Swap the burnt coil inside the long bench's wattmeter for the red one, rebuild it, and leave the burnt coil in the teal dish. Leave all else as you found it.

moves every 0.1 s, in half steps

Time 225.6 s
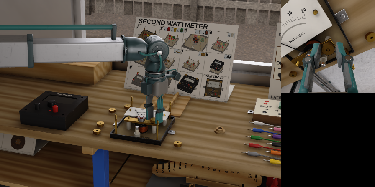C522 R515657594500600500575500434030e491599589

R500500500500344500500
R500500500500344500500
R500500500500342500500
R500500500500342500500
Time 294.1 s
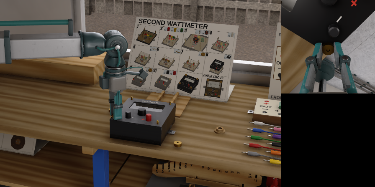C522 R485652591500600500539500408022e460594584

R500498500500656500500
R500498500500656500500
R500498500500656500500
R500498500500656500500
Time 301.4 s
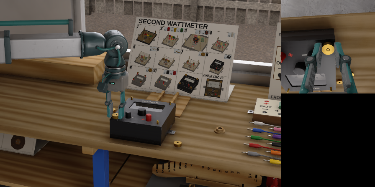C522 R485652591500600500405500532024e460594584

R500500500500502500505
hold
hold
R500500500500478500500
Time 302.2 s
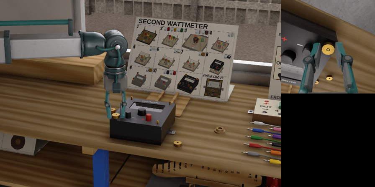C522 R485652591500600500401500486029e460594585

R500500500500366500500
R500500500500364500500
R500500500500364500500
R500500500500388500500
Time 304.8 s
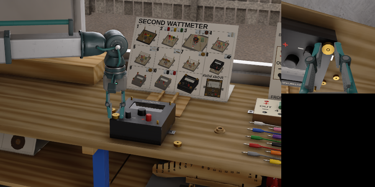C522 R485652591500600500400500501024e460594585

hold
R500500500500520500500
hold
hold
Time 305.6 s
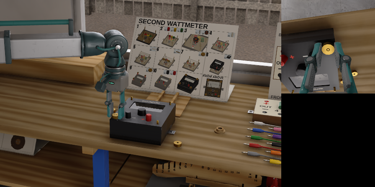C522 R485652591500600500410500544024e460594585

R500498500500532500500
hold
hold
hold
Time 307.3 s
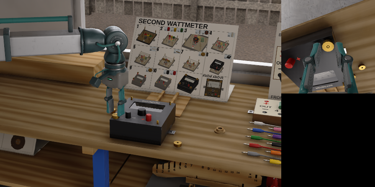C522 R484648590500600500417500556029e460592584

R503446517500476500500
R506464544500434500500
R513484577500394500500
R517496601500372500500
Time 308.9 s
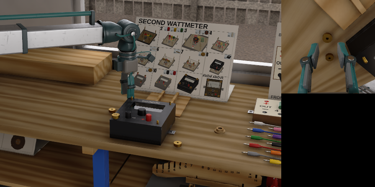C522 R492658646500600500552500414037e470599634

R500542503
R499530501
R499520501500498500500
hold
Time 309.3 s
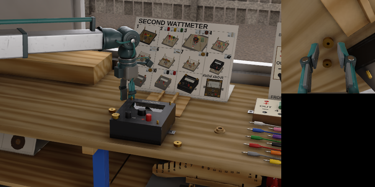C522 R492663646500600500558500419037e470604635

hold
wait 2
R501512499
R501522499
R501530499
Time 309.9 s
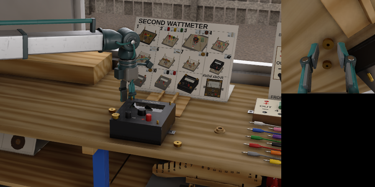C522 R492664646500600500558500419037e470606635

R500526500
R500518500
hold
hold
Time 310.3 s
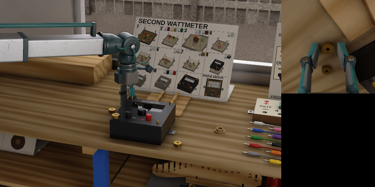C522 R493668646500600500558500419037e470609635

R500502500500500500476
hold
hold
hold
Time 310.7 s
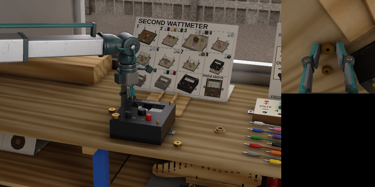C522 R493668646500600500558500419027e470609635

hold
hold
hold
hold
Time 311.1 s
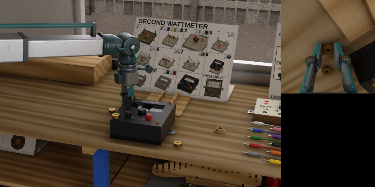C522 R493668646500600500558500419022e470609635

hold
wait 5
R501482499500458500500
R504462496500416500500
R514434489500384500500
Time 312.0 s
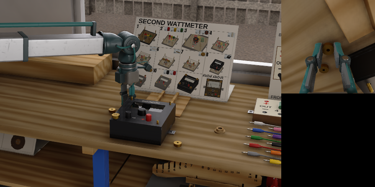C522 R493666646500600500572500431022e470607635

R526418481500374500500
R547412466500372500500
R563416450500370500500
R580430439500370500500
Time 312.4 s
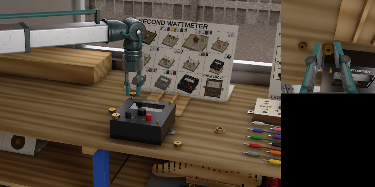C522 R499652641500600500600500496022e476595630

R589446431500370500500
R598464425500370500500
R599476424500370500500
R598488425500370500500
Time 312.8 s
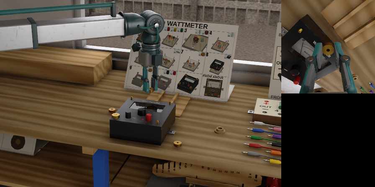C522 R515645629500600500576500565022e491588620

R589494431500370500500
R572506445500370500500
R552514459499376499500
R530520477499410499500
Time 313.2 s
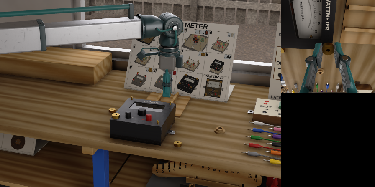C522 R528645619499600500512500599022e504588611

R514520489
R504514496500482500500
hold
hold
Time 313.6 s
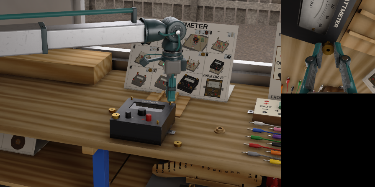C522 R529648618500600500490500600022e506591610

hold
R500502500
R497506500
R497510500
R497514500
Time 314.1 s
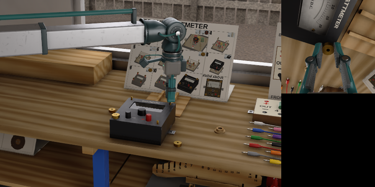C522 R529649618500600500490500600022e506592610

R500516500
R500518500
hold
R500508500
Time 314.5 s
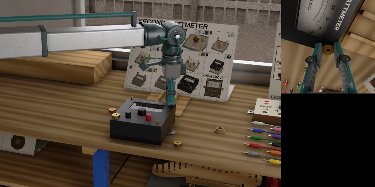C522 R529651618500600500490500600022e505594610

hold
hold
R500504500500550500500
R500504500500600500500
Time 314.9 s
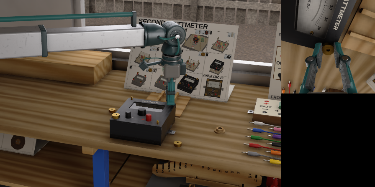C522 R529651618500600500503500600022e506594610

R500504500500640500500
R500504500500652500500
R500504500500656500500
R500504500500658500500
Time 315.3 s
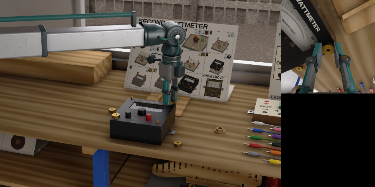C522 R529651618500600500577500564022e505594610

R499504499500658500500
R499504499500658500500
R499504499500658500500
R499504499500658500500
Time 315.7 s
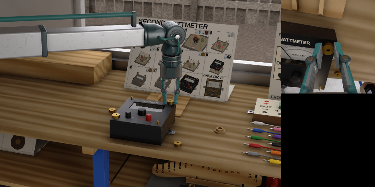C522 R529651618500600500598500479022e505594610

R499504499500658500500
R499504499500658500500
R499504499500658500500
R499504499500658500500
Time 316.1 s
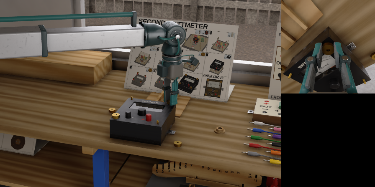C522 R529651618500600500545500411022e506594610

R499504499500658500500
R499504499500658500500
R497504500500658500500
R497504500500658500500
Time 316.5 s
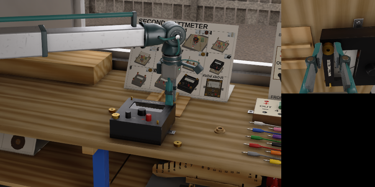C522 R529651618500600500458500409022e506594610

R497504500500658500500
R497502500500658500500
R497502500500658500500
R497502500500658500500
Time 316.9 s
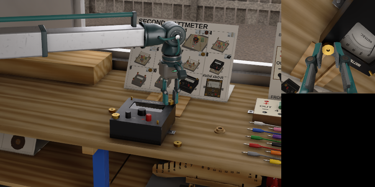C522 R529651618500600500403500476022e505594610

R499502501500658500500
R499502501500658500500
R499502501500658500500
R500502500500648500511
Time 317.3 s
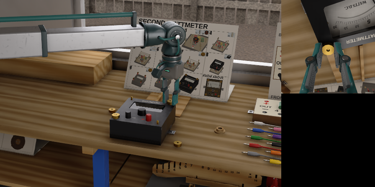C522 R529651618500600500421500562022e506594610

R500502500500610500500
R500502500500556500500
R500502500500478500500
R500502500500412500500
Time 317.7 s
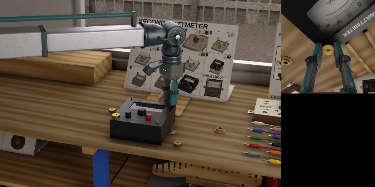C522 R529651618500600500439500579022e506594610

R500502500500368500500
R500502500500350500500
R501502501500344500500
R503500500500344500500
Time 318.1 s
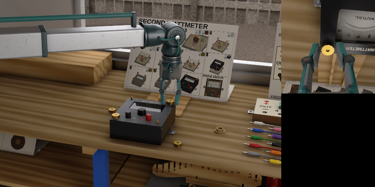C522 R529652618500600500400500507033e505594610

R501500499500344500500
R501500499500344500500
R500500500500344500500
R500500500500344500500
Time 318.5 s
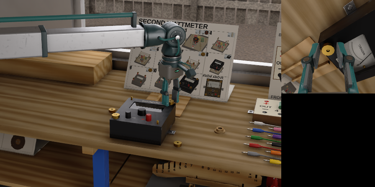C522 R529652618500600500432500427033e505594610

R500500500500344500500
R500500500500342500500
R500500500500342500500
R500500500500344500500
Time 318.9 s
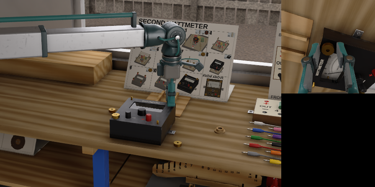C522 R529652618500600500504500400033e505594610

R500500500500344500500
R500500500500344500500
R500500500500344500500
R500500500500344500500
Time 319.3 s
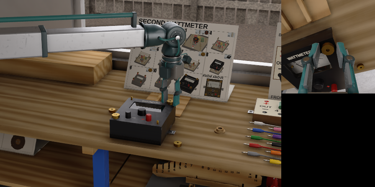C522 R529652618500600500587500450033e506594610

R500500500500344500500
R500500500499344499500
R500500500499344499500
R500500500500344500500
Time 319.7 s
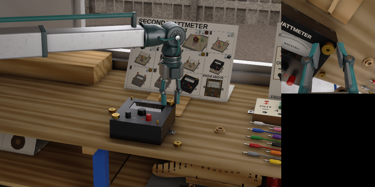C522 R529652618500600500593500536033e505594610

R500500500500342500500
R500500500500350500480
R500500500500390500500
R500500500500444500500
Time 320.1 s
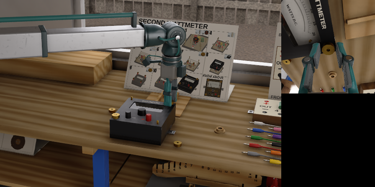C522 R529652618500600500546500589031e506594610

R500500500500522500500
R500500500500588500500
R500500500500632500500
R500500500500650500500
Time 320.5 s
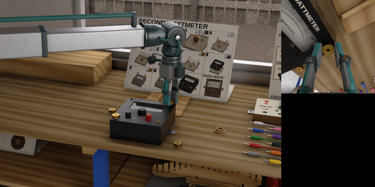C522 R529652618500600500578500563024e506594610

R500500500500656500500
R500500500500656500500
R500500500500656500500
R500500500500656500500
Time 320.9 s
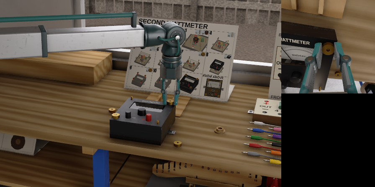C522 R529652618500600500598500479024e505594610

R500500500500656500500
R500500500500656500500
R500500500500658500500
R500500500500658500500
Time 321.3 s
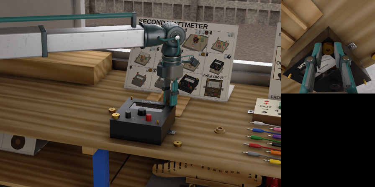C522 R529652618500600500544500410024e505594610

R500500500500658500500
R501500499500656500500
R501500499500656500500
R501500499500656500500
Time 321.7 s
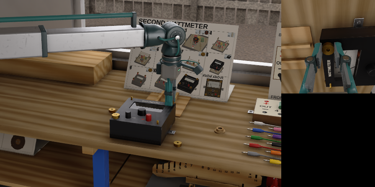C522 R529652618500600500458500409024e505594610

R501500499500656500500
R501500499500656500500
R501500499500656500500
R501500499500658500500
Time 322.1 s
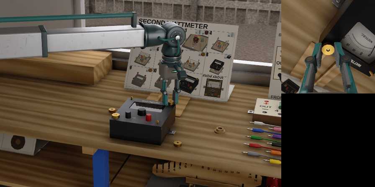C522 R529652618500600500403500476024e506594610

R501498499500658500500
R501498499500656500500
R500498497500656500500
R500498497500648500510
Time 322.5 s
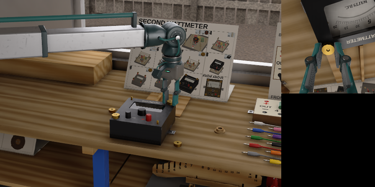C522 R529652618500600500421500561024e506594610

R499498499500612500500
R499498499500566500500
R500500500500528500500
hold
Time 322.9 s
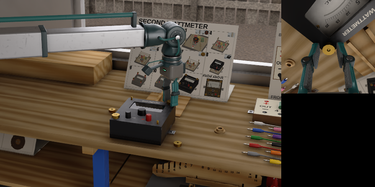C522 R529651618500600500451500587034e506594610

hold
hold
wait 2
R500500500500450500500
R500500500500400500500
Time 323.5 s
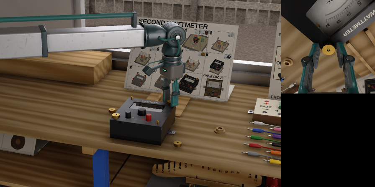C522 R529652618500600500440500580034e506594610

R500500500500360500500
R500500500500348500500
R500500500500346500500
R500500500500344500500
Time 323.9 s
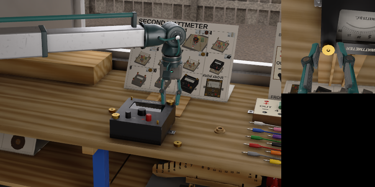C522 R529652618500600500400500507034e506594610

R500500500500344500500
R500500500500344500500
R500500500500344500500
R500500500500344500500
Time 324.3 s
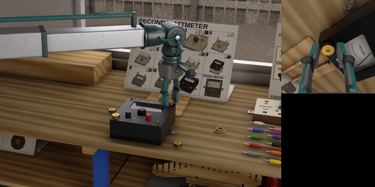C522 R529652618500600500424500435034e506594610

R500500500500344500500
R500500500500344500500
R500500500500344500500
R500500500500342500500
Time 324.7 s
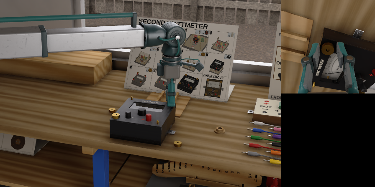C522 R529652618500600500515500401034e506594610

R500500500500342500500
R500500500500344500500
R500500500500344500500
R500500500500344500500
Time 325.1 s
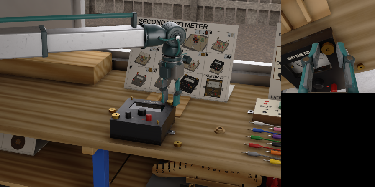C522 R529652618500600500587500450034e506594610

R500500500500344500500
R500500500500344500500
R500500500500344500500
R500500500500344500500
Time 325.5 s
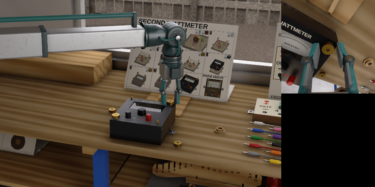C522 R529652618500600500593500536034e506594610

R500500500500344500500
R500500500500350500479
R500500500500388500500
R500500500500442500500
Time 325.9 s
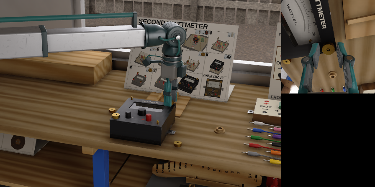C522 R529652618500600500541500591031e506594610

R500500500501522499500
R500500500501590499500
R500500500500634500500
R500500500500650500500
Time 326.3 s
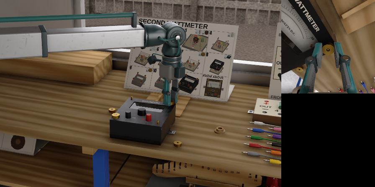C522 R529652618500600500578500563022e506594610

R500500500500654500500
R500500500500656500500
R500500500500656500500
R500500500500656500500
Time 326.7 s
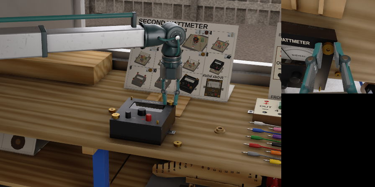C522 R529652618500600500598500479022e505594610

R500500500500656500500
R500500500500658500500
R500500500500658500500
R500500500500658500500
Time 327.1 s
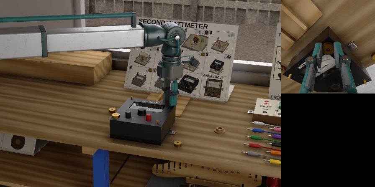C522 R529652618500600500544500410022e505594610

R500500500500656500500
R501498499500656500500
R501498499500656500500
R501498499500656500500
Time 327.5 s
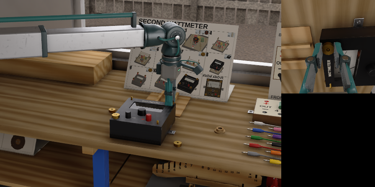C522 R529652618500600500458500409022e505594610

R501498499500656500500
R501498499500656500500
R501498499500658500500
R501498499500658500500
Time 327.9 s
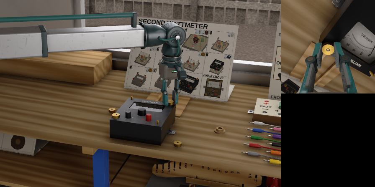C522 R529652618500600500403500477022e506594610

R501498499500658500500
R501498499500656500500
R500498497500656500500
R500498497500648500511
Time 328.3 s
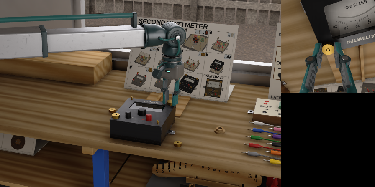C522 R529652618500600500421500561022e506594610

R499498499500610500500
R499498499500558500500
R499500501500478500500
R501500501500412500500
